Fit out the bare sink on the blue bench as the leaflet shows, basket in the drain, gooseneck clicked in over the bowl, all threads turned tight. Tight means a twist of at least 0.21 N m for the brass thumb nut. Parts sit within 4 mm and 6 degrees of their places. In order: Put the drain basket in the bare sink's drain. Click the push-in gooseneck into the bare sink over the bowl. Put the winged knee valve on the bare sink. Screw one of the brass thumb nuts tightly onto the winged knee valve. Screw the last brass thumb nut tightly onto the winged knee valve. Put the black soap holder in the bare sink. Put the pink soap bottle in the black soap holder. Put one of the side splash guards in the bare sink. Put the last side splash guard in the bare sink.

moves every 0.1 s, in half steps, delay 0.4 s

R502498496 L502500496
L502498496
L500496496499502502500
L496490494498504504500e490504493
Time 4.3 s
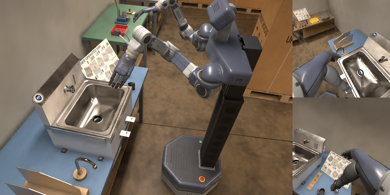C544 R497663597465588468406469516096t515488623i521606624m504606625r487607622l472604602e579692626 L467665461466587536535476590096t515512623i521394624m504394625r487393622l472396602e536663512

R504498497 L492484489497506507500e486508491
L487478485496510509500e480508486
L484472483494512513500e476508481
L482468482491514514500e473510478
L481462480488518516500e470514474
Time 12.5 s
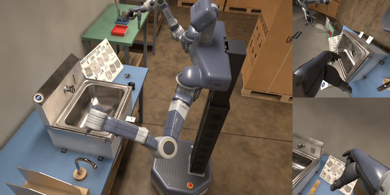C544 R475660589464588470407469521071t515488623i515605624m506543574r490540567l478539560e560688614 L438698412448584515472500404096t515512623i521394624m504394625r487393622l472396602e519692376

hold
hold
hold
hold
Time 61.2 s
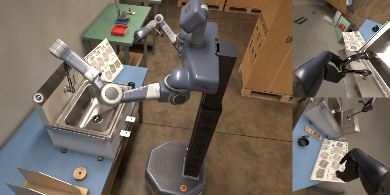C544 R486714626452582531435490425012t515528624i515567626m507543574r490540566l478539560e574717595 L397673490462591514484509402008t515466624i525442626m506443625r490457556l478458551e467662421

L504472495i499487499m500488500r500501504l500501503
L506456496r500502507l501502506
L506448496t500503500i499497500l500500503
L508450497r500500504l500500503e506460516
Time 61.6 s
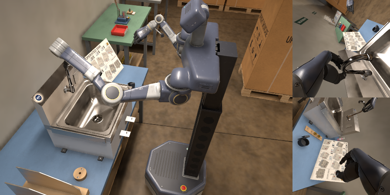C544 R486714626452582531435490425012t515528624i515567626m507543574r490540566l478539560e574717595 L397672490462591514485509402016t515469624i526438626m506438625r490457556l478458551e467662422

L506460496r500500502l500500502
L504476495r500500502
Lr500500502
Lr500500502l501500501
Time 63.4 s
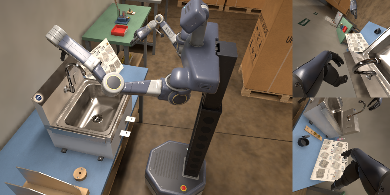C544 R486714626452582531435490425096t515488623i523604625m506603626r490540566l478539560e574717595 L398658490462591514485509402037t515479624i524427625m506427625r490459566l478461560e468651426

hold
hold
hold
hold
hold
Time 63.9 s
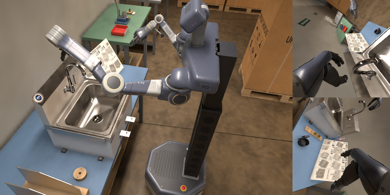C544 R486714626452582531435490425096t515488623i523602626m506606626r490540566l478539560e574717595 L398658490462591514485509402037t515479624i524427625m506427625r490459566l478461560e468651426

R500494500496506503500t500513502i501495500m500493500 L507500477501498503500
R496490503490512506500t500517502i501491500m500488500 L513502455501494503500
R493486501483516507500t500516501 L519502434499492502500
R490484502479520507500t500511500i500496498m500489500 L523504420499490502500
R489482504478524509500t500510500i500494499m500488500 L528508411500490504500e528526416
R490482506478526509500t500506500i500490500m500488500 L532512407500488504500
R490482506476526508500t500505500i500488500m500490500 L536514404498488504500
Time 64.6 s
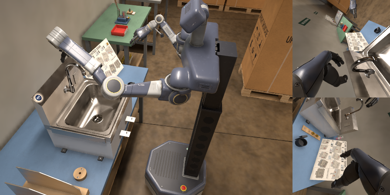C544 R485713627451582530432486428085t515497625i524596627m506600626r490540566l478539560e574717595 L399658486460591513487508401037t515479624i524427625m506427625r490459566l478461560e468653420

R488480507475526510500t500503500i500496500m500495500 L539516406498490504500
R488480507475526510500t500503500i500496500m500497500 L540518408499490502500e547530431
R488482507476526508500t500503500i500499500m500498500r500500499 L539518410501488503500e552528434
R488482507475526506500t500501500i500498500m500499500r500499500 L541520411500488504500e554532439
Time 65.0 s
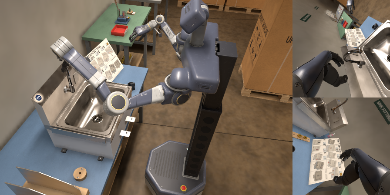C544 R483710628451584524422470445060t515511625i524587626m506585626r490540566l478539560e573719594 L405660466456590509495508400037t515479624i524427625m506427625r490459566l478461560e474659402

R490482506475526506500t500503499i500498499m500498499r500500499 L544522410500490504500e554536448
R490482506477526507500t500499500i500499500m500500499r500500501 L544524410500490504500e559538453
R489482508475526506500t500499500 L541522411500488504500e560534458
R488482507475526506500m500501500 L541524411500488504500e562534464
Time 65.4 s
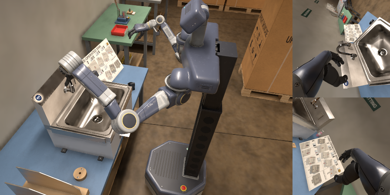C544 R479706630449584518416456469051t515514625i524580626m506580626r490540566l478539560e571721592 L413664446453588505504507400037t515479624i524427625m506427625r490459566l478461560e485667385

R488482507475526506500 L540526413500490504500
R489482508474526503500 L540526413500488504500
R489482508474526503500 L538524412499488506500
R489482508476526504500e494490508 L533522418499490506500e555530487
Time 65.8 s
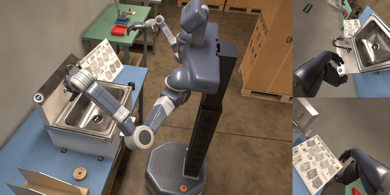C544 R477702632448585511414449496049t515515624i524579625m506579625r490540566l478539560e570721592 L421669425449586501512508401037t515479624i524427625m506427625r490459566l478461560e499676374

R489482508477526502500 L526520428500490504500e547522490
R489484508477524502500 L519514447501492503500
R490486506477522502500 L513508464499494502500
R493488505484518501500 L507504481499496502500
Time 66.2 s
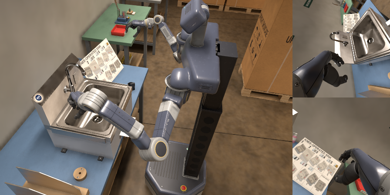C544 R473698633447585504418448524050t515514625i524579626m506579625r490540567l478539560e567721593 L430674405445584496520509403037t515479624i524427625m506427625r490459566l478461560e513685368

R497492505489512499500
R501496503
L502498501
hold
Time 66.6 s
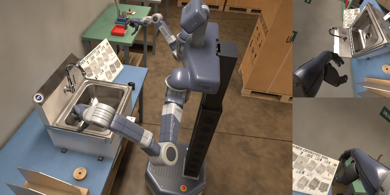C544 R471694635446584499425453547050t515514625i524579626m506579625r490540567l478539560e565718595 L434678393443582493526510404037t515479624i524427625m506427625r490459566l478461560e521689366

hold
hold
hold
L503498504
hold
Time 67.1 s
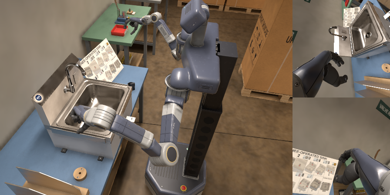C544 R470693635446584497428456553050t515514625i524579626m506579625r490540567l478539560e564717596 L434678392443582492527510404037t515479624i524427625m506427625r490459566l478461560e521690366

L502500501
hold
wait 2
B499497503
B497491508
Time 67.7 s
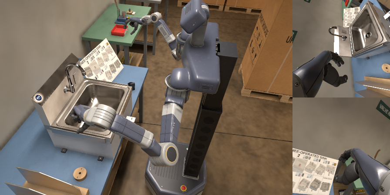C544 R470693635446584497428456553050t515514625i524579626m506579625r490540567l478539560e564717596 L434678392443582492527510404037t515479624i524427625m506427625r490459566l478461560e521690366

B496484514
B494478519
B493472524
B491466529
B490461534
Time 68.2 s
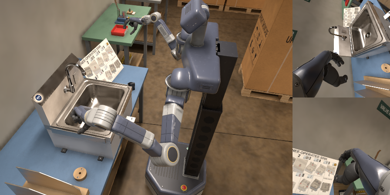C544 R469693635447584497427456552050t515514625i524579626m506579625r490540567l478539560e564717597 L435679392443582492528510404037t515479624i524427625m506427625r490459566l478461560e524690367

B489456539
B488451543
B487447546
B487443550
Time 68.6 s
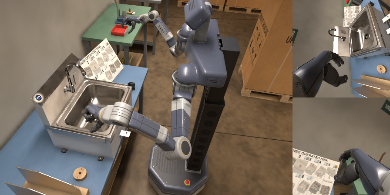C544 R464693639447584493424456547050t515514625i524579626m506579625r490540567l478539560e561717608 L448678394444582488535510407037t515479624i524427625m506427625r490459566l478461560e538690376

B486440553
B485437555
B485434557
B485433559
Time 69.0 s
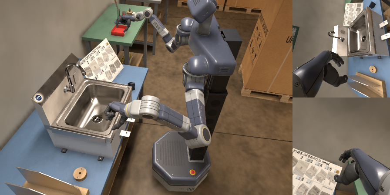C544 R454693643448584486418456537050t515514625i524579626m506579625r490540567l478539560e554717626 L470678398446582481547510412037t515479624i524427625m506427625r490459566l478461560e562690392

B484432560
B484431560
B484431560
B484432559
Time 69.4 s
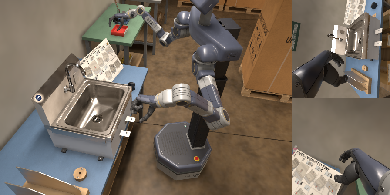C544 R440693647451584477413456522050t515514625i524579626m506579625r490540567l478539560e542717647 L498678409450582472561510421037t515479624i524427625m506427625r490459566l478461560e589690418

B485434558
B486436556
B486438554
B486441552
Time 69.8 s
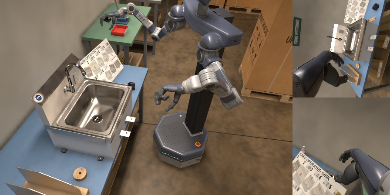C544 R424693649457584469410456505050t515514625i524579626m506579625r490540567l478539560e524717668 L526678426456582463575510434037t515479624i524427625m506427625r490459566l478461560e613690452

B486445549
B487449545
B489453541
B490458536
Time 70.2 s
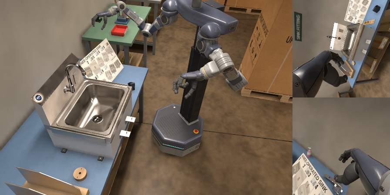C544 R409693648463584461411456490050t515514625i524579626m506579625r490540567l478539560e504717684 L549678446463582455585510448037t515479624i524427625m506427625r490459566l478461560e630690487

B490464532
B492470527
B494475522
L505500498 B495481516
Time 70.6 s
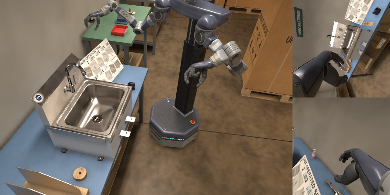C544 R397693645469584456413456477050t515514625i524579626m506579625r490540567l478539560e486717694 L564678465470582450592510461037t515479624i524427625m506427625r490459566l478461560e639690517

R504498497 B496488511
B498494506
hold
hold
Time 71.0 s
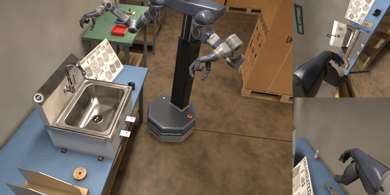C544 R390694642473584454416456469050t515514625i524579626m506579625r490540567l478539560e475717699 L572678478475582448595510469037t515479624i524427625m506427625r490459566l478461560e642690536

hold
hold
hold
R501502503 L500500504
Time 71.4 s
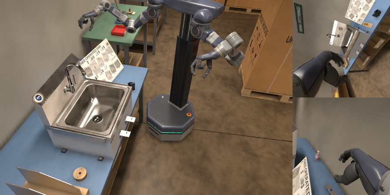C544 R388694641474584453416456468050t515514625i524579626m506579625r490540567l478539560e472717700 L574678481476582448595510471037t515479624i524427625m506427625r490459566l478461560e643690541

R502512501e498512499 L501512503e498512499
R502526501e498528499 L502528501e498528499
R502538501e498538499 L502538501e498538499
R502540501e500540500 L502540501e498540499
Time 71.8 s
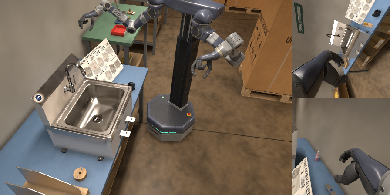C544 R389693641474584453416456468050t515514625i524579626m506579625r490540567l478539560e472717700 L574678480476582448595510471037t515479624i524427625m506427625r490459566l478461560e643690541

R501532503e497534501 L502532501e499534497
R501516503e497518501 L501516503
Re498504499
hold
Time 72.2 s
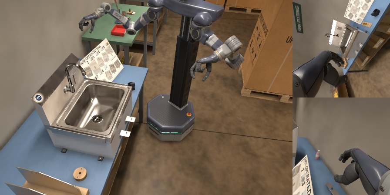C544 R389699641474584453416456468050t515514625i524579626m506579625r490540567l478539560e472723700 L574684480476582448595510471037t515479624i524427625m506427625r490459566l478461560e643695541

hold
R495518511499502497500
R488538521497506496500
R480554528496508494500
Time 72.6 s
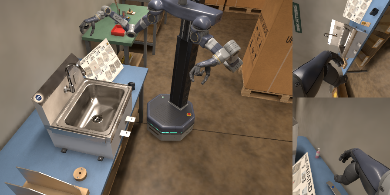C544 R389704641474584453416456468050t515514625i524579626m506579625r490540567l478539560e472728700 L574688480476582448595510471037t515479624i524427625m506427625r490459566l478461560e643700541

R477564533495510491500
R475570537494512490500
R474572536492512489500
R474572536493514488500
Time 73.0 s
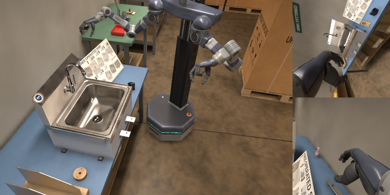C544 R387708643474584453415457470050t515514625i524579626m506579625r490540567l478539560e474730699 L574689480476582448595510471037t515479624i524427625m506427625r490459566l478461560e643700541

R475572537493516488500e514512498
R476572535492518485500
R476570535491518482500
R476572535491518482500
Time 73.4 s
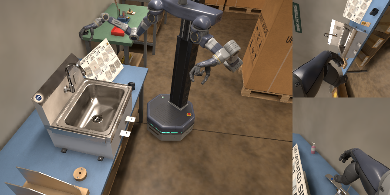C544 R382723650476584451410462479050t515514625i524579626m506579625r490540567l478539560e479735697 L574689480476582448595510471037t515479624i524427625m506427625r490459566l478461560e643700541

R475572537491520482500
R478572536493520483500
R478572536493518483500
R476572535493518483500
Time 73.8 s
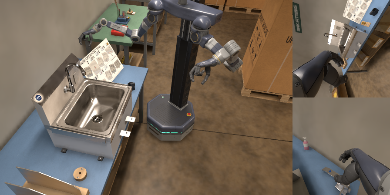C544 R376739658480583448404473493050t515514625i524579626m506579625r490540567l478539560e481737696 L574689480476582448595510471037t515479624i524427625m506427625r490459566l478461560e643700541

R476568535494516486500e484488501
R479568534496514489500e481486502
R479564534498512490500
R485550526497508492500
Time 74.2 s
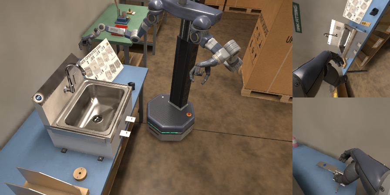C544 R371756666484582445401487509050t515514625i524579626m506579625r490540567l478539560e480737694 L574689480476582448595510471037t515479624i524427625m506427625r490459566l478461560e643700541

R489534519498506495500
R495518511
hold
hold
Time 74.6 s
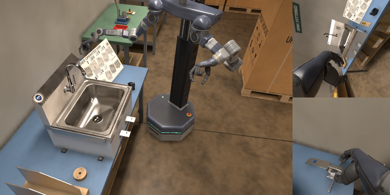C544 R365772673486581443402497520050t515514625i524579626m506579625r490540567l478539560e476734694 L574688481476582448595510471037t515479624i524427625m506427625r490459566l478461560e643700541

hold
hold
R501516498
R503534495
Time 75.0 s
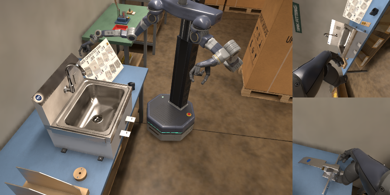C544 R364777676487581443402500522050t515514625i524579626m506579625r490540567l478539560e474732694 L574689480476582448595510471037t515479624i524427625m506427625r490459566l478461560e643700541

R501540494500502500500
R500536496
R502532496
R501526498
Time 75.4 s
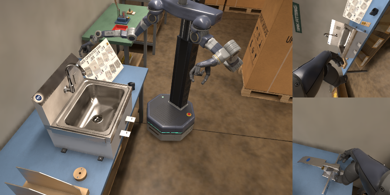C544 R364779675487581443402500522050t515514625i524579626m506579625r490540567l478539560e473732693 L574689481476582448595510471037t515479624i524427625m506427625r490459566l478461560e643700541

R501516498
hold
hold
Rt500505500i500496500m500497501
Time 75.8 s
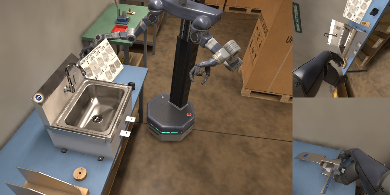C544 R364787674487581443403500523050t515514625i524579626m506579625r490540567l478539560e472733691 L574689480476582448595510471037t515479624i524427625m506427625r490459566l478461560e643700541

Ri500495500m500496501
Rt500505500m500495500
Rt500505500i500494500m500494500
Rt500504500i500494500m500494500
Rt500504500i501494500m500495500
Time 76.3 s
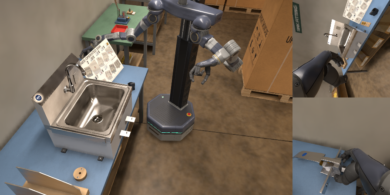C544 R364789674486581443403500523047t515516625i523578626m506578625r490540567l478539560e472732690 L574689481476582448595510471037t515479624i524427625m506427625r490459566l478461560e643700541

Rt500504500i501494500m500494500
Rt500500499i501494500m500494500
Ri500493500m500499500
Rt500509498i500495498m500496498r500500499
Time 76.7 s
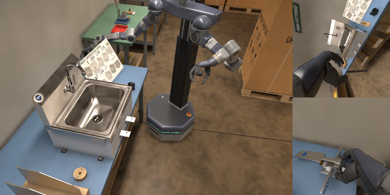C544 R364789674487581443403500523034t515521625i523571626m506571626r490540567l478539560e472732690 L574689481476582448595510471037t515479624i524427625m506427625r490459566l478461560e643700541

Rt502525494i499490497m500490496r500500497l501500498
Rt504538487i498483494m499484493
R502496501t505540484i497481493m499482492r500500497l501500497
Ri497480493m499481492r500500497
Rt504532489i498483495m500484494r500500497l501500498
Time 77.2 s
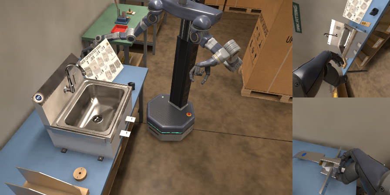C544 R363789674486581443403500523031t515521624i524567626m506568626r490540566l478539560e472732690 L574688481476582448595510471037t515479624i524427625m506427625r490459566l478461560e643700541

Rt504530490i499484495m500485494r500500497l501500498
Rt503529490i499485495m500486494r500500497l500500498
Rt503528491l500500498
Rr500501497l500500498
